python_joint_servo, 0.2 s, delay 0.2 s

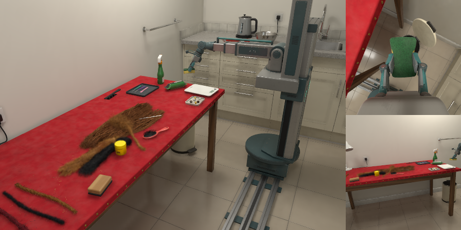R joints 2 89 76 76 15 -65 -33, 756 31 818, 42 22 -88, 47 -88 0, 43. Torso joints 540. Base. Camera -279 2167 1539, 44 -78 -44, -87 -48 -2
arm.servo_j([0.032, 1.553, 0.076, 0.076, 0.265, -1.131, -0.582])
arm.gripper.move(0.043)
torso.move(0.540)
base.move(0.000, 0.000, 0.000)

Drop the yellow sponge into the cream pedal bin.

arm.servo_j([0.011, 1.364, 0.083, 0.083, 0.214, -0.905, -0.446])
arm.gripper.move(0.041)
